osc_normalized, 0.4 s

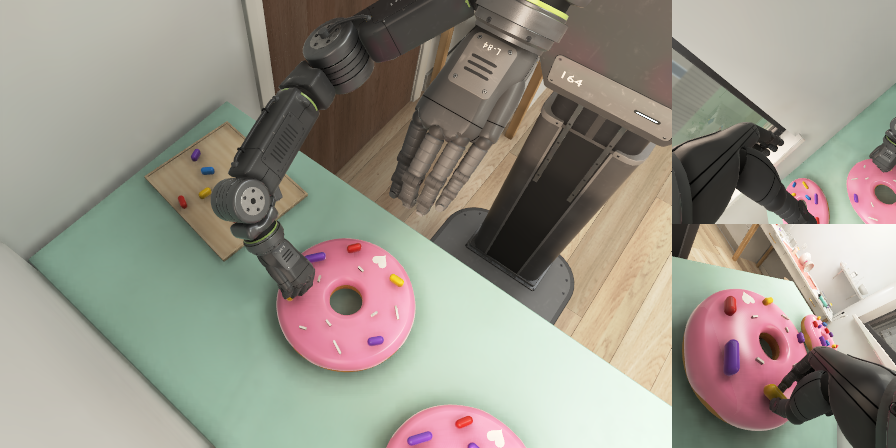R 569 -249 869, 19 3 -98, -13 99 0, 2, tips 13 29 104, 13 50 105, 5 38 53, -8 35 47, -18 34 43. L 515 -90 1325, 0 0 -100, -100 0 0, 81, tips 13 10 103, 18 -89 104, 3 -90 105, -11 -90 102, -24 -88 86. Base. Camera 783 14 1683, -38 -31 -87, -63 77 1

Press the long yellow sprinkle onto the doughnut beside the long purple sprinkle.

[0.000, 0.002, -0.009, 0.000, 0.000, 0.000, 1.00, 0.000, 0.000, 0.000, -0.003, -0.013, -0.005, 0.000, 0.000, 0.000, 0.000, 0.000, 0.000, 0.000, 0.000, 0.000, 0.000, 0.000, 0.000, 0.000, 0.000, 0.000, -1.00, 0.000, 0.000, 0.000, 0.000, 0.000, 0.000, 0.000, 0.000, 0.000, 0.000, 0.000, 0.000, 0.000, 0.000, 0.000, 0.000, 0.000, 0.000]
